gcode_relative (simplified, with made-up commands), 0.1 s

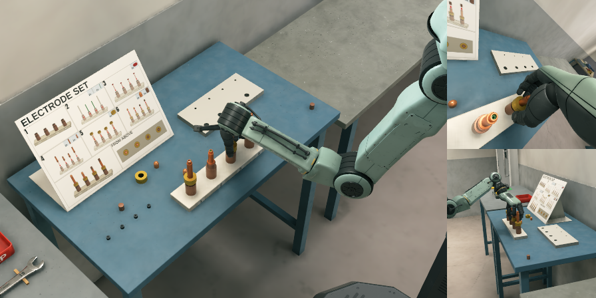R 592 76 88, 0 -1 -100, 55 -83 0, 43, tips 17 24 149, 31 86 150, 8 86 150, -14 48 80. Base. Camera -164 1037 1402, 43 -52 -74, -77 -63 0

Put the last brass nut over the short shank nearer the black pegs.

G91 G1 X0.3 Y-0.1 Z7.9 A0.0 B0.0 C0.0 S40.5
